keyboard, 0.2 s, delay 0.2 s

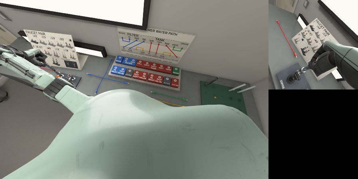R -691 550 459, 2 100 6, -28 -5 96, 0, tips 25 48 146, 23 70 148, 9 54 84, -14 50 75. Base. Camera 1641, 0 91 41, 100 0 0

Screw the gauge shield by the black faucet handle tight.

> z10 thumb -1 0 0 index 1 0 0
